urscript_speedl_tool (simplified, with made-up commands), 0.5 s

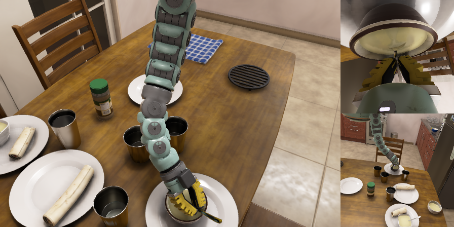R 53 674 363, 50 70 -52, 72 -1 69, 2. Camera 754, -1 69 73, 100 1 0

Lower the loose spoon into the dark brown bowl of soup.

speedl(in_tool([-0.003, 0.000, -0.003, -0.01, -0.01, 0.01]), a=5)
rq_move(129)
